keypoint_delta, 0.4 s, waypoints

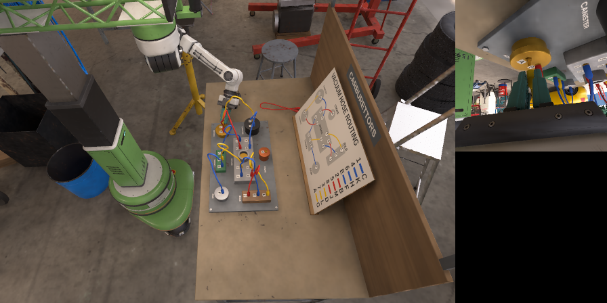R -87 1039 875, -28 74 -61, 91 0 -42, 12. Base. Camera 1125, -5 84 55, 100 7 0

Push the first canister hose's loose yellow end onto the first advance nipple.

R501510502511501494489501504
